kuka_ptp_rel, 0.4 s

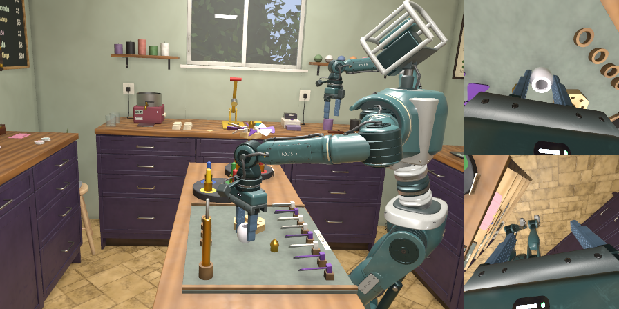R joints -22 128 34 113 -55 83 -141, 382 -291 1139, 0 0 -100, 0 -100 0, 110. L joints 86 111 -97 101 89 -79 57, 243 597 931, -1 0 -100, 92 -40 -1, 41. Torso joints 419. Base. Camera -249 1377 1368, 56 -80 -24, -81 -58 4

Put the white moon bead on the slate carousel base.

R: PTP_REL {A1 0.09, A2 -0.06, A3 -0.03, A4 0.11, A5 -0.03, A6 0.00, A7 0.05}
L: PTP_REL {A1 0.84, A2 -9.10, A3 4.71, A4 4.23, A5 0.08, A6 -5.49, A7 13.32}
L: GRIP(31.6)
